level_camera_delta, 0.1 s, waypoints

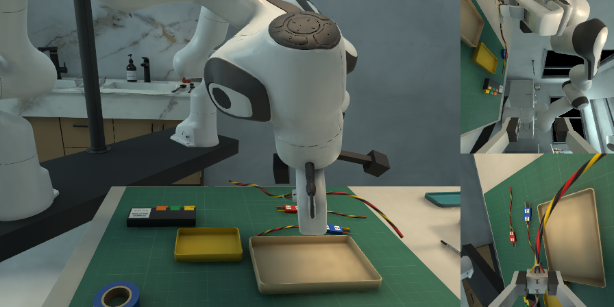R 144 230 449, 25 87 43, -10 46 -88, 23. L 136 154 688, -68 0 -73, 0 -100 0, 42. Camera 370, 2 35 94, 100 -5 0

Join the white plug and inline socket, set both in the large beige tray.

R505528490479489510477 L501500500500501500500
